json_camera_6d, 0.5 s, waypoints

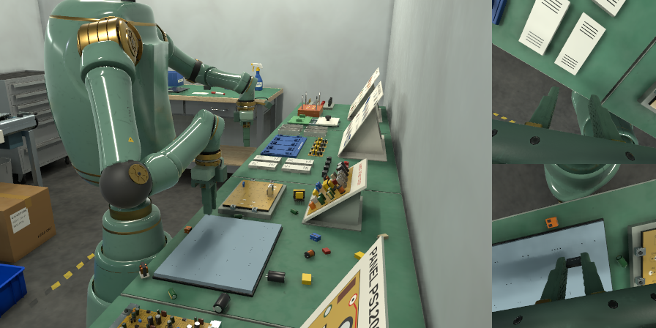R -94 111 1034, 1 95 32, 28 -31 91, 21. L 1 -84 1482, 1 94 33, 5 33 -94, 44. Base. Camera 1306, 0 -95 -32
{"right": {"position": [-0.094, 0.111, 1.034], "rotation": [-0.958, -0.083, 0.273, 0.285, -0.311, 0.907], "gripper": 0.021}, "left": {"position": [0.001, -0.084, 1.482], "rotation": [0.999, -0.028, 0.044, 0.051, 0.327, -0.944], "gripper": 0.044}, "base": [0.000, 0.000, 0.000]}

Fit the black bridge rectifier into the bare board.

{"right": {"position": [0.012, 0.052, 1.202], "rotation": [-0.958, -0.084, 0.273, 0.285, -0.310, 0.907], "gripper": 0.014}, "left": {"position": [0.002, -0.084, 1.482], "rotation": [0.999, -0.028, 0.044, 0.051, 0.326, -0.944], "gripper": 0.044}, "base": [0.000, 0.000, 0.000]}
